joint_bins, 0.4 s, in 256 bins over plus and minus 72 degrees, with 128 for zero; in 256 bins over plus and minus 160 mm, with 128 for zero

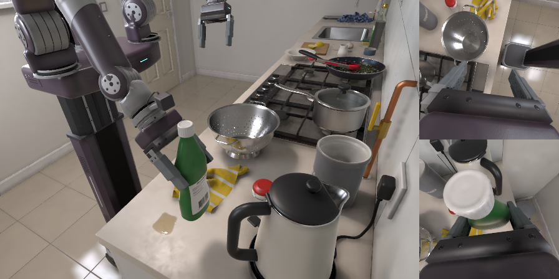R joints 14 12 69 65 143 13 29, 584 -286 215, 70 -3 -71, -5 -100 0, 77. L joints 21 17 -6 133 37 43 41, 370 207 332, 13 -39 -91, -99 -4 -13, 94. Torso joints 921. Camera 824 -604 553, -44 71 -56, 87 49 -6

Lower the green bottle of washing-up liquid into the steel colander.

128 128 128 128 128 128 128 182 128 128 128 128 128 128 128 255 128
